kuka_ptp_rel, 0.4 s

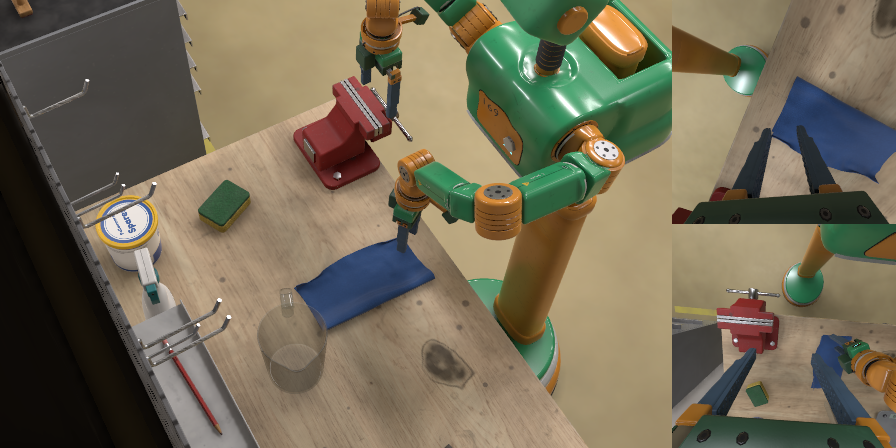R joints 147 47 -112 111 -48 98 -121, 284 -168 271, 0 0 -100, 0 100 0, 80. L joints 104 9 -116 103 99 -63 30, 317 11 55, 1 -1 -100, 85 52 0, 36. Torso joints 866. Camera 900 786 1602, -26 -47 -84, -87 49 0

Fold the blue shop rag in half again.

R: PTP_REL {A1 0.00, A2 0.05, A3 -0.01, A4 0.00, A5 -0.02, A6 0.02, A7 -0.04}
L: PTP_REL {A1 -1.89, A2 5.25, A3 -0.47, A4 3.67, A5 -3.61, A6 -0.64, A7 -25.37}
